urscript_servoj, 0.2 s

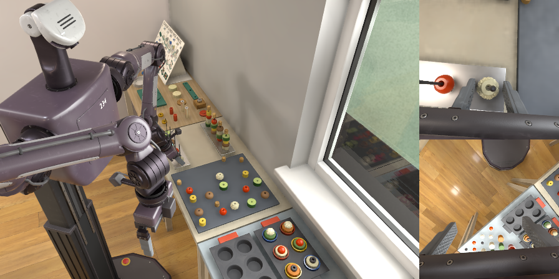R joints -25 137 44 125 -70 38 160, 389 -212 478, 0 0 -100, 0 100 0, 110. L joints -5 81 -87 104 32 -38 -69, 179 463 35, 39 31 -87, 63 -78 0, 45. Torso joints 932. Base. Camera 636 -639 1166, -21 73 -65, 96 27 0
servoj([-0.4330, 2.3830, 0.7595, 2.1831, -1.2144, 0.6569, 2.7866]) # right
rq_move(0) # right
servoj([-0.0804, 1.4106, -1.5220, 1.8205, 0.5668, -0.6718, -1.1978]) # left
rq_move(150) # left
set_torso([0.932])
set_base([0.000, 0.000, 0.0000])

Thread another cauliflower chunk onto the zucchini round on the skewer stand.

servoj([-0.0877, 1.4921, -1.5217, 1.9171, 0.5804, -0.6851, -1.2074]) # left
set_base([0.000, 0.000, -0.0002])
